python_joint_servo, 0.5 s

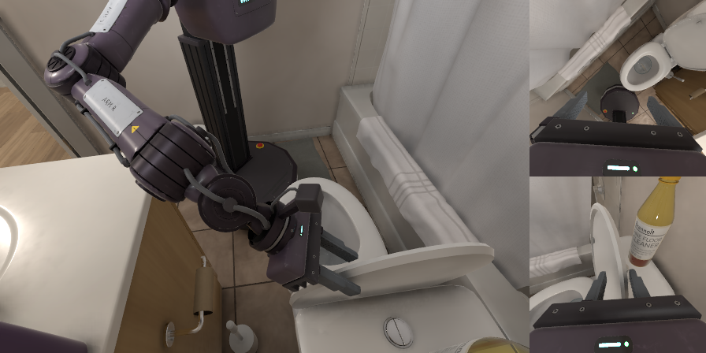R joints 36 65 -33 72 -41 7 51, 665 -449 842, 75 31 -58, 45 -89 10, 41. L joints 137 -7 -142 53 -84 70 130, 573 73 1106, 0 0 -100, 0 -100 0, 110. Torso joints 625. Camera 670 -613 1203, -45 49 -74, 78 62 -7
right.servo_j([0.630, 1.133, -0.579, 1.262, -0.718, 0.131, 0.886])
right.gripper.move(0.041)
left.servo_j([2.398, -0.121, -2.478, 0.928, -1.471, 1.213, 2.261])
left.gripper.move(0.110)
torso.move(0.625)

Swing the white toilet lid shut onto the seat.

right.servo_j([0.601, 1.153, -0.567, 1.308, -0.706, 0.116, 0.907])
right.gripper.move(0.038)
left.servo_j([2.399, -0.120, -2.476, 0.929, -1.471, 1.211, 2.262])
